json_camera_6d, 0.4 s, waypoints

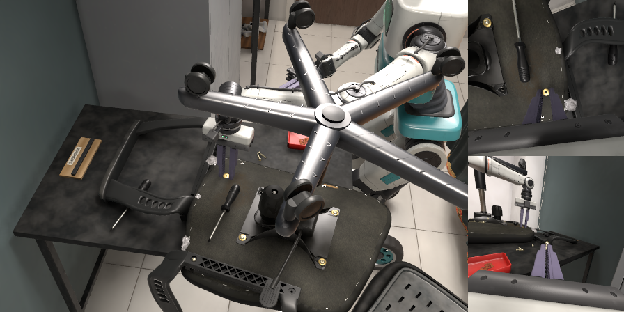R 139 -199 1622, -74 47 -48, -67 -54 51, 4. L -20 47 1363, -4 74 67, -94 -25 22, 19. Base. Camera 1845, 2 -70 -72
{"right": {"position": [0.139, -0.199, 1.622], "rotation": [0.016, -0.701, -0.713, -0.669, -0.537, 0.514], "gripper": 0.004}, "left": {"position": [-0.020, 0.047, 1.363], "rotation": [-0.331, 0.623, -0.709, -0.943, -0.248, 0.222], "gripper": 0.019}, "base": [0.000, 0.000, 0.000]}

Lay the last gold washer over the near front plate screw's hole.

{"right": {"position": [0.139, -0.199, 1.622], "rotation": [0.015, -0.701, -0.713, -0.669, -0.537, 0.514], "gripper": 0.000}, "left": {"position": [-0.023, 0.046, 1.363], "rotation": [-0.331, 0.622, -0.710, -0.943, -0.254, 0.216], "gripper": 0.013}, "base": [0.000, 0.000, 0.000]}
